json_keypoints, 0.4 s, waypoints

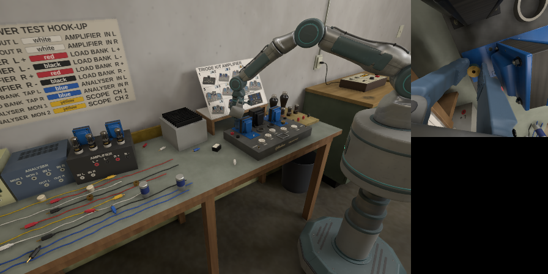R 684 171 53, -3 5 -100, -65 76 6, 22. Base. Camera 82 1067 589, 61 -63 -49, -74 -67 -7
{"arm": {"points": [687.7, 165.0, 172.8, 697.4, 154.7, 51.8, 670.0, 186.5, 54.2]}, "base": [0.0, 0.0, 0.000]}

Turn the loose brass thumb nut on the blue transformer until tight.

{"arm": {"points": [688.7, 164.6, 173.7, 702.4, 149.8, 52.1, 666.6, 192.6, 55.8]}, "base": [0.0, -0.2, 0.000]}
